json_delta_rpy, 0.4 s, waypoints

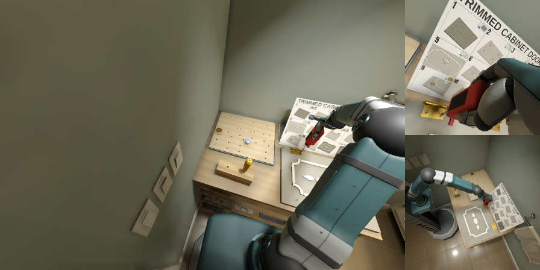R 657 -225 197, -8 4 -100, 92 -38 -9, 37, tips 9 19 123, 19 68 125, 5 73 125. Base. Camera 14 193 816, 60 18 -78, 28 -96 0

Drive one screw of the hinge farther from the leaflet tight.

{"arm": {"position": {"x": 0.3, "y": 7.7, "z": 3.6}, "rotation": {"roll": -3.5, "pitch": 2.2, "yaw": 7.8}, "grip": 0.22, "thumb": {"thumb_x": 22.0, "thumb_y": 44.0, "thumb_z": -18.0}, "index": {"index_x": 0.5, "index_y": -27.3, "index_z": -11.1}, "middle": {"middle_x": 0.1, "middle_y": -12.1, "middle_z": -3.2}}}
